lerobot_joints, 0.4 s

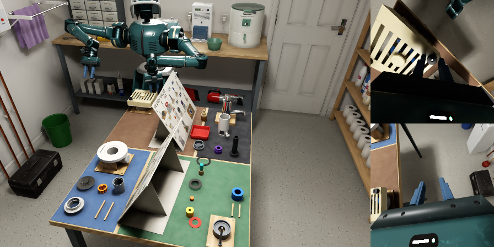R joints 125 62 -123 127 -116 60 69, 488 -241 205, 65 4 -76, 7 -100 0, 35. L joints 79 44 -79 116 -94 96 -77, 395 151 109, -2 -1 -100, -53 85 1, 31. Torso joints 376. Base. Camera 1856 712 957, -79 -19 -58, -23 97 0
{"right_j1.pos": 125.4, "right_j2.pos": 62.3, "right_j3.pos": -123.0, "right_j4.pos": 127.5, "right_j5.pos": -116.1, "right_j6.pos": 60.4, "right_j7.pos": 69.3, "right_grip.pos": 32, "left_j1.pos": 79.0, "left_j2.pos": 43.6, "left_j3.pos": -79.3, "left_j4.pos": 115.6, "left_j5.pos": -94.4, "left_j6.pos": 96.2, "left_j7.pos": -76.7, "left_grip.pos": 29, "t1.pos": 375.5, "forward.pos": 0.0, "left.pos": 0.0, "turn_left.pos": 0.0}

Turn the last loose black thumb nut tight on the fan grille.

{"right_j1.pos": 125.4, "right_j2.pos": 62.3, "right_j3.pos": -123.0, "right_j4.pos": 127.5, "right_j5.pos": -116.1, "right_j6.pos": 60.4, "right_j7.pos": 69.3, "right_grip.pos": 32, "left_j1.pos": 79.7, "left_j2.pos": 43.8, "left_j3.pos": -80.1, "left_j4.pos": 115.8, "left_j5.pos": -94.2, "left_j6.pos": 95.5, "left_j7.pos": -70.2, "left_grip.pos": 16, "t1.pos": 375.4, "forward.pos": 0.0, "left.pos": 0.1, "turn_left.pos": 0.0}
